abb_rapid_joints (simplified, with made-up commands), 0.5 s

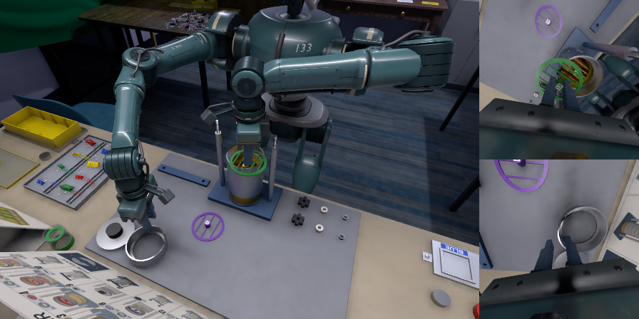R joints 96 20 -113 56 -73 76 -75, 603 -176 72, 0 0 -100, 95 31 0, 23. L joints 117 18 -104 96 -66 83 6, 426 27 216, 1 0 -100, -92 -40 -1, 14. Torso joints 347. Base. Camera 859 208 672, -64 -30 -70, -41 91 -2
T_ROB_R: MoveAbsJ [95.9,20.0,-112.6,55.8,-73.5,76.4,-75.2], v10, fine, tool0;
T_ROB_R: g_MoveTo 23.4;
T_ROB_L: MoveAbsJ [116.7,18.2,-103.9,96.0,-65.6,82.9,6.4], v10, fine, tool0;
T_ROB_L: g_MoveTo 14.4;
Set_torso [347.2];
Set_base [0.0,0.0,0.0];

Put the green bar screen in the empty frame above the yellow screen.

T_ROB_R: MoveAbsJ [95.9,20.0,-112.6,55.9,-73.5,76.4,-75.1], v10, fine, tool0;
T_ROB_L: MoveAbsJ [118.0,15.8,-102.0,100.8,-64.1,81.8,13.5], v100, fine, tool0;
T_ROB_L: g_MoveTo 0.0;
